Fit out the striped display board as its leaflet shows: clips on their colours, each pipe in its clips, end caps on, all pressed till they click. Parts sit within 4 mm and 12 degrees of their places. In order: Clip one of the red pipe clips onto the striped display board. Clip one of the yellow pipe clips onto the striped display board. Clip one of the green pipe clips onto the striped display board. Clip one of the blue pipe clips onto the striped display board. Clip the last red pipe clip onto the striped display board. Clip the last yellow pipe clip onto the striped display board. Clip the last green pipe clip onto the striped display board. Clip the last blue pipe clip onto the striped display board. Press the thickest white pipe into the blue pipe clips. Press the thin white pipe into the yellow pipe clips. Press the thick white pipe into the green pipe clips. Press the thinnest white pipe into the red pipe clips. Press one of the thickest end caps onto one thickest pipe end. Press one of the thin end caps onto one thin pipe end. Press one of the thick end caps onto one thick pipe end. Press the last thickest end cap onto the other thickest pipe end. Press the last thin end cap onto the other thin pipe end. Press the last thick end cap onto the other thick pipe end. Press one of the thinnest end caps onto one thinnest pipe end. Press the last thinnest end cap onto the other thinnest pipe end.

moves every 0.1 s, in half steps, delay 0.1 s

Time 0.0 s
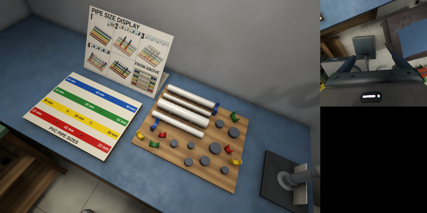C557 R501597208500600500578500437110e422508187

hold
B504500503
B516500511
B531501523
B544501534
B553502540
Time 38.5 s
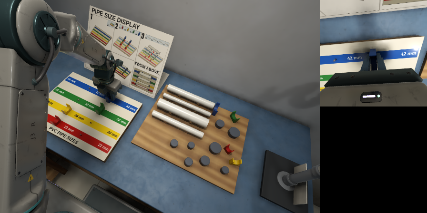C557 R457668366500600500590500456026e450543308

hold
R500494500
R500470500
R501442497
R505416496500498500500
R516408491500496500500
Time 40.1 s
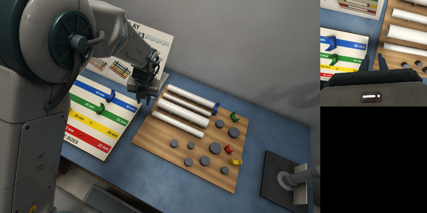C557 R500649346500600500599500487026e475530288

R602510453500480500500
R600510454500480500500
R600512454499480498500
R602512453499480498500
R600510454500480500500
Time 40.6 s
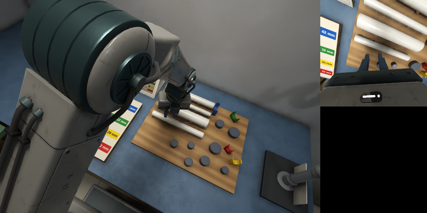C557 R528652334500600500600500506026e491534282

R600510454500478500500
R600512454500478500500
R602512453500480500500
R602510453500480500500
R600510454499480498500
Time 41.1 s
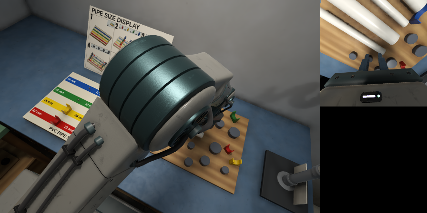C557 R552655323499600500597501523026e504539276

R600512454499480498500
R596512456500480500500
R589510459500482500500
R574510465500484500500
R545518479
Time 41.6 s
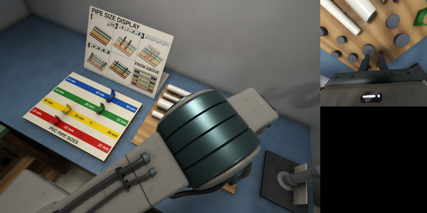C557 R581658311499600500591501542026e521553268

R522524491501496497500
hold
R502504499
R500500500500500500500
hold
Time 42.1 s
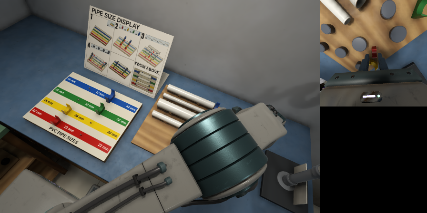C557 R585661309500600500589500546026e523556268

hold
R500512504
R499526509
R501538508
R502540504
R500534500
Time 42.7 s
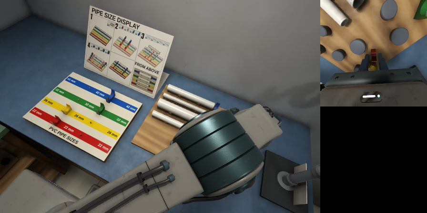C557 R585666310500600500589500545026e524559269

R500522500
R497512499
hold
hold
R500498500500500500475
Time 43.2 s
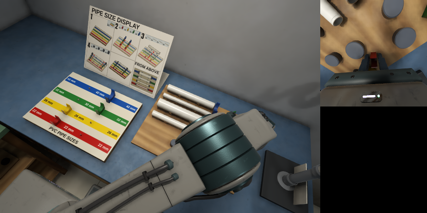C557 R585672310500600500589500545026e525562270

hold
hold
hold
R500496500
R500476500
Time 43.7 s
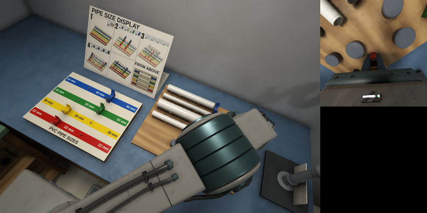C557 R585671310500600500589500545016e525562270

R494456500
R468450502500506500500
R441456505500510500500
R416472507500514500500
R399490507500518500500
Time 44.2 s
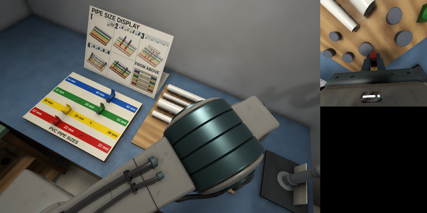C557 R574661311500600500592499539016e517549269

R390500506498520501500
R388500507499520503500
R386498508501520502500
R388498507500520500500
R388498507498520501500
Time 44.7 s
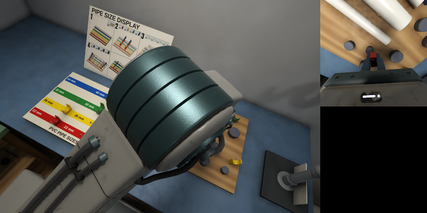C557 R544661312500600500598500521016e501535273

R387500510499518503500
R389500509501518502500
R388498507500520500500
R388498507498520501500
R388500507498520501500
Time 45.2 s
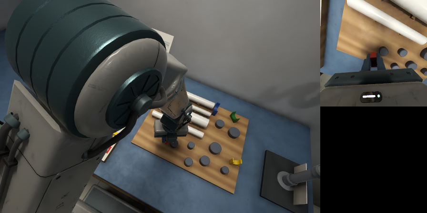C557 R516660314500600500600500505016e488528276

R389500509501520502500
R387498510501518502500
R386498508500518500500
R388498507500520500500e426486514
R388500507501520502500
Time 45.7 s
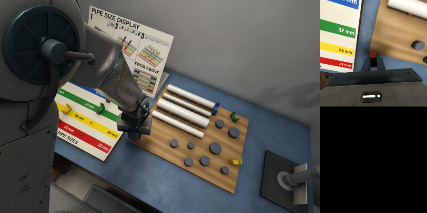C557 R486660316500600500599500487016e471523280

R386500508499520503500
R388498507498518501500
R386498508500518500500
R386500508501520502500
R391500508501520502500
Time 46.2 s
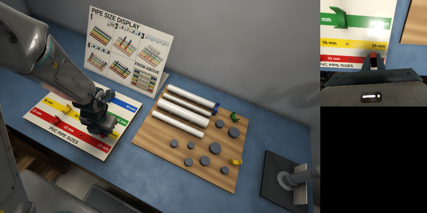C557 R456660318500600500595500469016e451521282

R401498506501516502500
R415500505500514500500
R445512503500510500500
R473522503
R492516501501502502500
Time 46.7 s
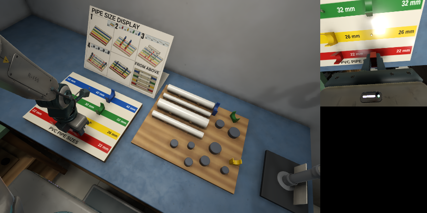C557 R435662319500600500590500457016e435523284

hold
hold
hold
R503506501
R504510498499498498500
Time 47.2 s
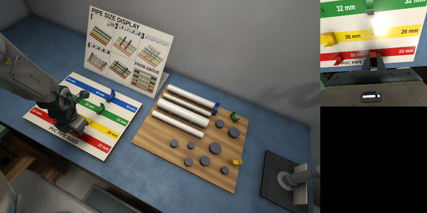C557 R434663319499600500590501456016e435523285

R504510498
R502506499500500500500
R502506499
R500510500
R500514500
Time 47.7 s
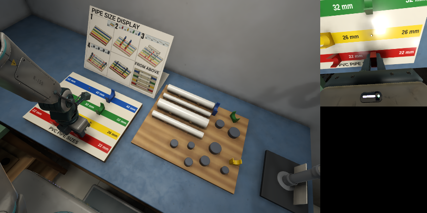C557 R435666319499600500590500457016e435525287

R500518500
R500516500
R500514500
R500514500
hold
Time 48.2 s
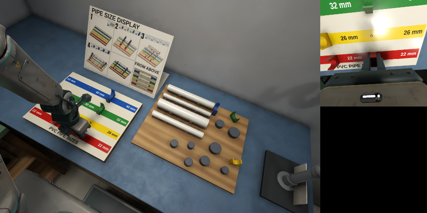C557 R435668319499600500590500457016e435526289

R500506500
R500498500
R500496500
hold
hold
R500500500
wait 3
R500500500500500500510
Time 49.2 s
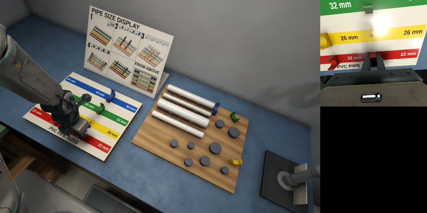C557 R435668319499600500590500457016e436526289

hold
hold
hold
R500490500
R500466500
R502436499
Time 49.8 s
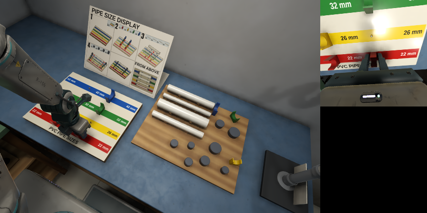C557 R435667319499600500590500457026e435526288

R509412496
R526408494
R554430490500496500500
R583462487498494501522
R602490486497494499500
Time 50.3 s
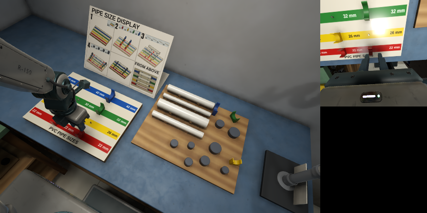C557 R443646318499600500591501459026e442514268

R611504485499496498500
R612510484500496500500
R612510482500494500500
R612510484499494498500
R612512484499494498500
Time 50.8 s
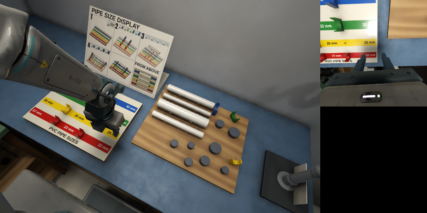C557 R470647314499600500593501463048e452515270

R612512482500494500500
R612510482502494499500
R612508482501494497500
R612510482499494498500
R612510484500494500500
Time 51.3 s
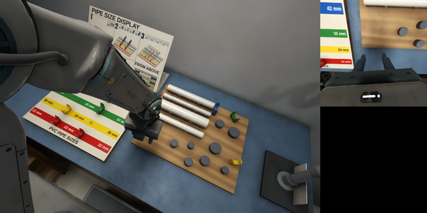C557 R502650309500600500595500469048e470519273

R612510484500494500500
R610510483499494498500
R610510483501494497500
R612510482e559534506
R612510482500496500500
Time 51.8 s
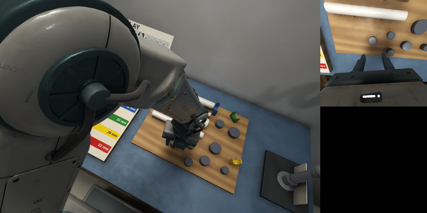C557 R529653305499600500596500474048e484525274

R611510485500494500500
R612510484499494498500
R612510482499494498500
R610510483501494497500
R610510483502494499500
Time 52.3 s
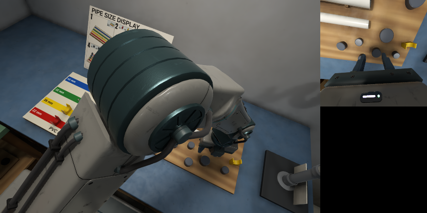C557 R560655301499600499598501479048e502537275

R605510482500494500500
R596508486
R576510490501496497500
R547520494
R521524498
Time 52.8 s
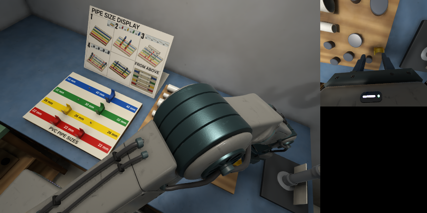C557 R587659297500600500599500484048e519553272

R506514500
hold
hold
hold
R501512502
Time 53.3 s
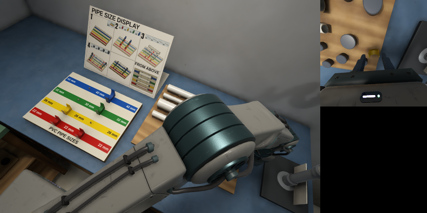C557 R589661297500600500599500484048e519554272

R501528502
R503538501
R500540500
R500532500
R500522500
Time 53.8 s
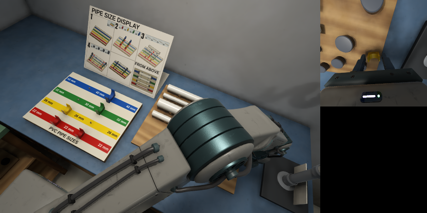C557 R589669297500600500599500484048e522559273

R500510500
hold
R500500500
R500500500500500500460
R500500500500500500460
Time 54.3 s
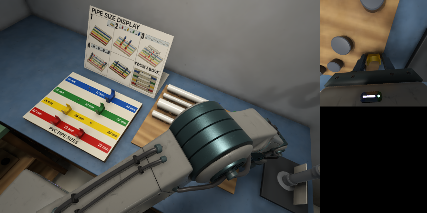C557 R589671297500600500599500484048e522560273

R500500500500500500466
hold
R500496500
R498476501
R492454501500498500500
R470448506500492500500
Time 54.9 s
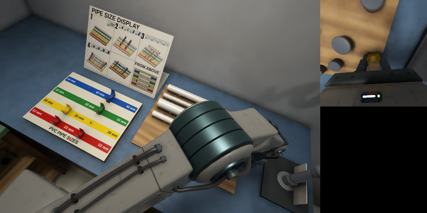C557 R589668297500600500599500484035e521557273

R443458513498486501500
R416476522498480501500
R399490527500474500500
R392498527501472502500
R391498525499472503500e447456513
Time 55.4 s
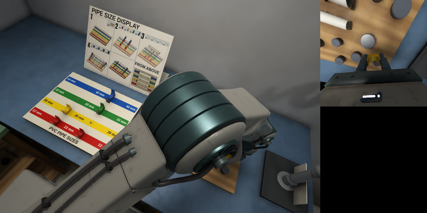C557 R572661301501600500600499499035e511545273

R390500528498474501500
R390500528500474500500
R390498526500472500500
R391498525501472502500
R390500528499472503500
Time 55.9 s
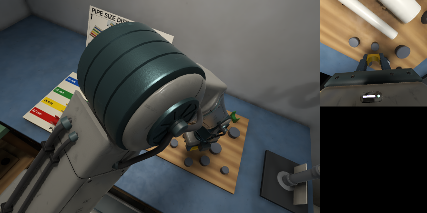C557 R540660309501600500596499527035e494532276

R392500527498474501500
R390498528500474500500
R390498528500474500500
R392500527500472500500
R390500528501472502500
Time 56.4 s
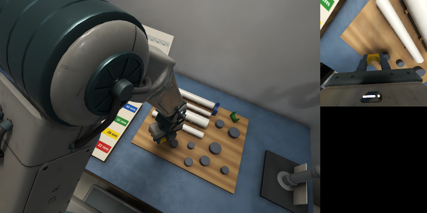C557 R510660316501600500587500550035e480526279

R390498528501474502500
R390498528500472500500
R390500528500472500500
R390500528500474500500e440496518
R392498527498474501500e440496516
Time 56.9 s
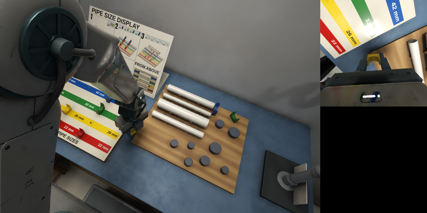C557 R483660323501600500573499569035e469524282

R390498528500472500500e443498515
R390498528501472502500e447500513
R391498525501474502500e450504514
R401500523500476500500
R420502520500480500500
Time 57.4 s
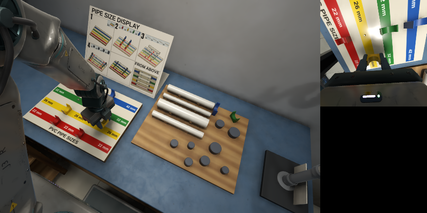C557 R451660330500600500551500586035e451524287

R448512515500486500500
R474520506
R490516502501498502500
hold
hold
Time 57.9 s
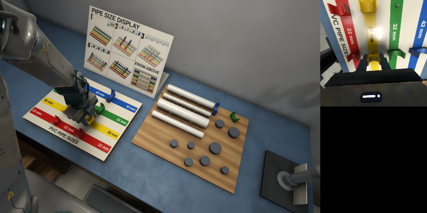C557 R441663333500600500544500590035e447527291

hold
R498504501
R498510501
R498510501
R498506501
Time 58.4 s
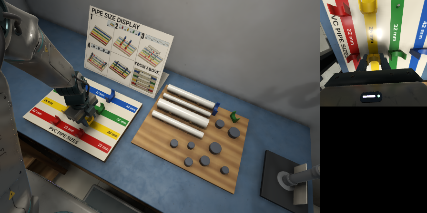C557 R441664333500600500544500590035e447528292

R500506500
R500510500
R500514500
R500518500
R500518500
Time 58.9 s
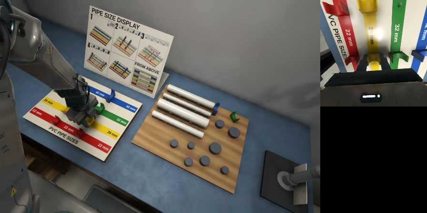C557 R441667333500600500544500590035e447530294

R500516500
R500516500
R500514500
R500506500
R500498500
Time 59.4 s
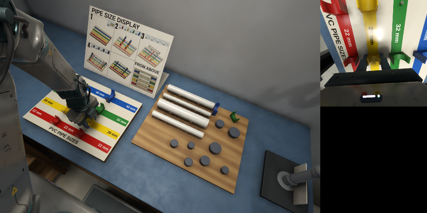C557 R441667333500600500544500590035e447530295

R500496500
hold
hold
R500500500
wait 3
R500500500500500500510
hold
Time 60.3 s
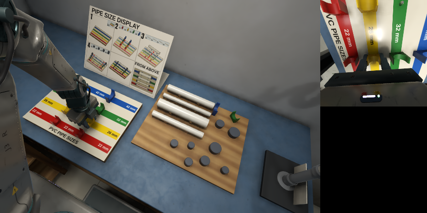C557 R441667333500600500544500590045e447530294

hold
hold
R500490500
R500464500
R506438500
R517418499499498498500
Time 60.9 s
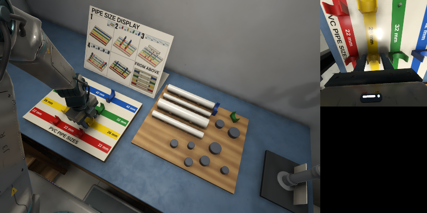C557 R441662333500600500544500590045e448525289

R538420502498494496500
R570444506495492493500
R598472507494488492509
R612494510495486489500
R616504508495486489500
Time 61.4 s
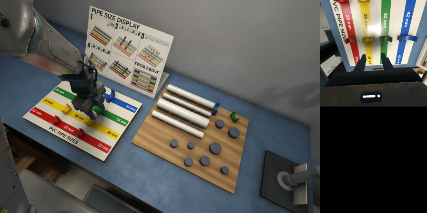C557 R455648334504600498538500593054e453520281

R616506508495486489500
R616506508497486488500
R616506508497486488500
R614504509497486488500
R615504511497488488500
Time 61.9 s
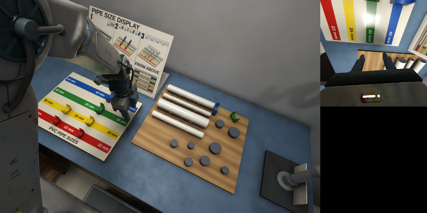C557 R489649337516599496524500597054e465525285

R615504511497488488500
R614506509497486488500
R616506508499486487500e537524515
R617504510500486489500e537526515
R615504511500486489500e542528513
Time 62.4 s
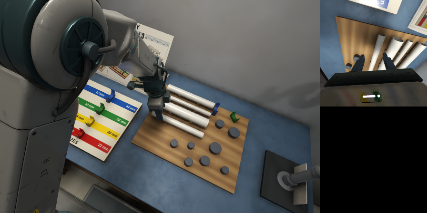C557 R517651340525597496513501599054e474530288

R615504511499486487500
R613504512501486487500
R613504512502486488500
R615504511500486489500
R615504511501486487500
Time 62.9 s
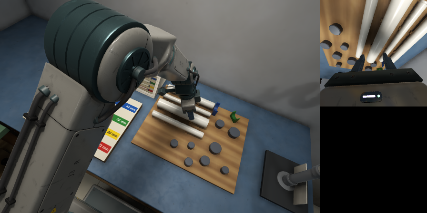C557 R551652343536593500499500600054e490541291

R613506512501486487500
R611504512502486488500
R614504514502486488500
R614504514504486488500
R608504514504486488500
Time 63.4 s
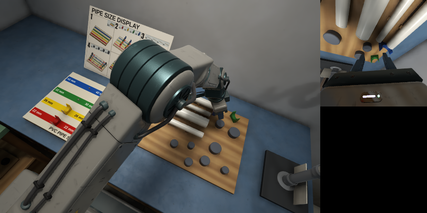C557 R582654347545589506486501599054e506554290

R598504511502488490500
R577508509503490492500
R546516507502494495500
R519520505501496497500
R505512502
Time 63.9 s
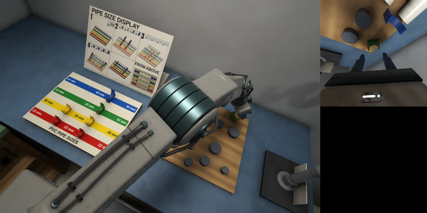C557 R602657349550586511477500597054e516566289

hold
hold
hold
R499518503
R499536503
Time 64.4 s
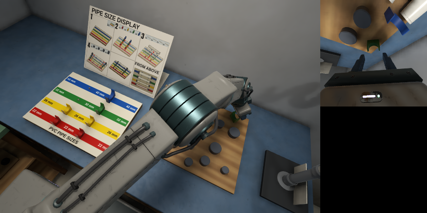C557 R603658349551585512477500597054e516567289

R499550503
R500548500
R498540501
R498528501
R500514500
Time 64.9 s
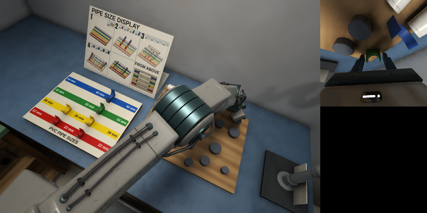C557 R602669349550586512477500597054e517573291

R500504500
hold
R500500500500498500460
R500500500500498500460
R500500500500500500460
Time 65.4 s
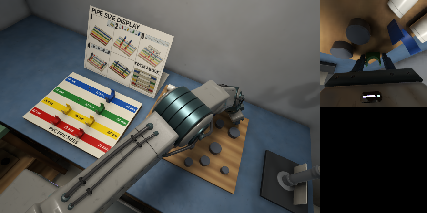C557 R602670349550585512476500597040e517575292

hold
R500496500
R499474498
R496450500
R478428500500502500500
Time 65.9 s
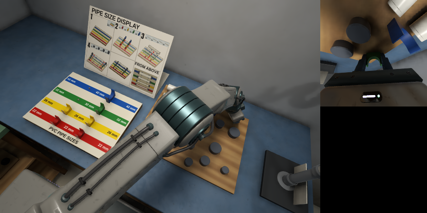C557 R602669349550585512476500597041e517573291

R456424503500506500500
R425442507500508500500
R402470508500510500500
R391488508500512500500
R388494507498514501500e411456537
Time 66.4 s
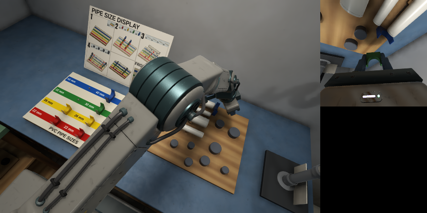C557 R584653351551585510482499598041e500552294

R388498507498514501500e411464537
R387498510498514501500
R389498509500512500500
R388498507500512500500
R386498508498512501500
